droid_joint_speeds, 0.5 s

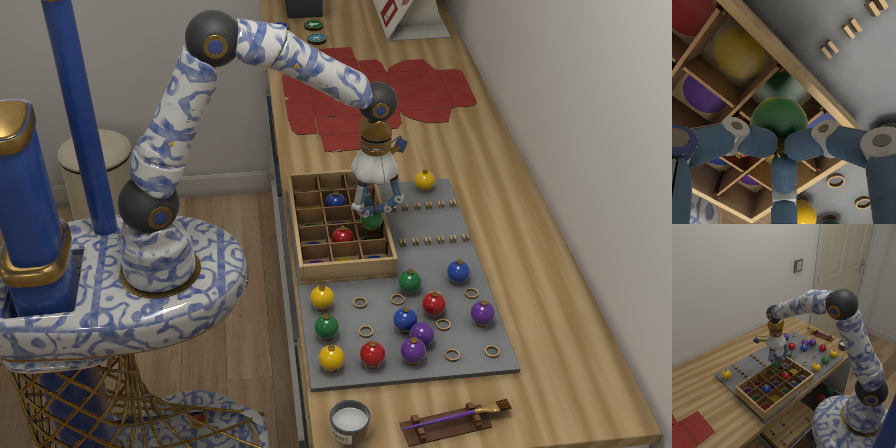R joints -26 22 -23 103 8 58 75, 493 51 110, -2 -3 -100, 26 -96 3, 6, tips 0 -14 132, 8 5 132, -9 5 133. Torso joints 499. Base. Camera 254 -1313 1191, 9 77 -63, 99 -12 0

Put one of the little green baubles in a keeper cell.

[0.02, 0.11, 0.03, 0.09, 0.04, -0.20, -0.02, 1.00, 0.000, 0.000, 0.000, 0.000, 0.000, 0.000, 0.000, 0.000, 0.000, 0.000, 0.000, 0.000, 0.000]
